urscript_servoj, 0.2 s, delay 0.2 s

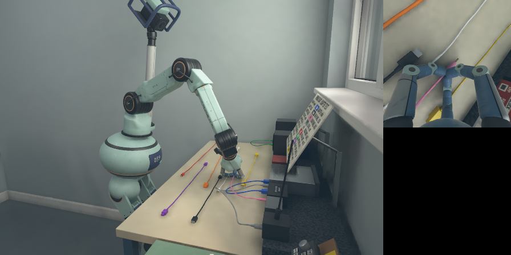R joints 22 52 90 -133 -53 97, 499 -64 8, 5 56 -82, 90 33 28, 1, tips 0 -10 133, 5 3 130, -9 5 133. Torso joints 285. Base. Camera 693 -1206 487, -32 92 -21, 95 32 -3
servoj([0.3772, 0.9121, 1.5762, -2.3229, -0.9217, 1.6900])
rq_move(253)
set_thumb([0.000, -0.010, 0.133])
set_index([0.005, 0.003, 0.130])
set_middle([-0.009, 0.005, 0.133])
set_torso([0.285])
set_base([0.000, 0.000, 0.0000])

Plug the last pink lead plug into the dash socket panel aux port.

servoj([0.4006, 0.8080, 1.6226, -2.3303, -0.9539, 1.7556])
rq_move(255)
set_thumb([0.000, -0.004, 0.129])
set_index([0.000, 0.000, 0.128])
set_middle([-0.001, 0.000, 0.128])
set_base([0.000, 0.000, 0.0002])
